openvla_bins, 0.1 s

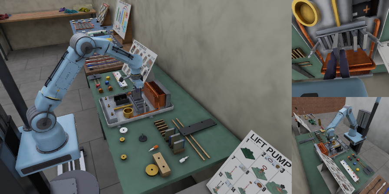R -61 -49 1211, 3 82 56, -39 -51 77, 9. Base. Camera 772, -3 -82 -57

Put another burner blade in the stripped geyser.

128 129 133 128 128 128 0 128 128 128
